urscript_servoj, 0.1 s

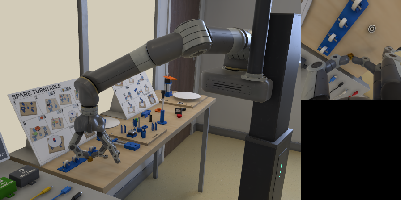R joints -94 82 -59 79 55 72 131, 378 553 848, 0 1 -100, -64 -77 0, 6, tips 0 -17 159, 30 104 173, 0 12 160, -30 100 174. Torso joints 884. Base. Camera -430 1189 1356, 61 -75 -27, -77 -64 3
servoj([-1.6436, 1.4319, -1.0265, 1.3777, 0.9586, 1.2611, 2.2815])
rq_move(245)
set_thumb([0.000, -0.017, 0.159])
set_index([0.030, 0.104, 0.173])
set_middle([0.000, 0.012, 0.160])
set_ring([-0.030, 0.100, 0.174])
set_torso([0.884])
set_base([0.000, 0.000, 0.0000])

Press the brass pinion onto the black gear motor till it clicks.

servoj([-1.6527, 1.3832, -1.0350, 1.4839, 0.9661, 1.2517, 2.2702])
rq_move(255)
set_thumb([0.000, -0.010, 0.155])
set_index([0.030, 0.108, 0.170])
set_middle([0.000, 0.002, 0.155])
set_ring([-0.030, 0.099, 0.175])
set_base([0.000, 0.000, 0.0004])
